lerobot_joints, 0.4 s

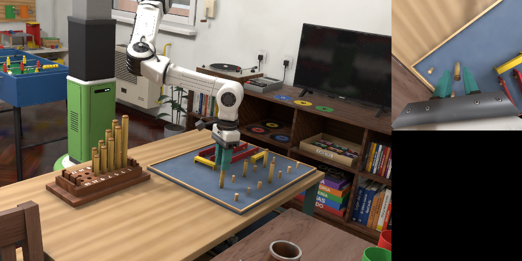R joints 57 62 -95 83 62 -82 -38, 868 -183 98, 0 0 -100, -92 39 0, 30. Torso joints 542. Base. Camera 1621 -1225 658, -61 72 -33, 74 66 8
{"j1.pos": 57.2, "j2.pos": 61.7, "j3.pos": -94.9, "j4.pos": 82.9, "j5.pos": 62.2, "j6.pos": -82.3, "j7.pos": -38.4, "grip.pos": 32, "t1.pos": 541.6, "forward.pos": 0.0, "left.pos": 0.0, "turn_left.pos": 0.0}

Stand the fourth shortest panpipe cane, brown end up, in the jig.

{"j1.pos": 57.2, "j2.pos": 61.4, "j3.pos": -95.1, "j4.pos": 82.7, "j5.pos": 61.9, "j6.pos": -82.0, "j7.pos": -38.4, "grip.pos": 0, "t1.pos": 541.6, "forward.pos": -0.1, "left.pos": 0.0, "turn_left.pos": 0.0}
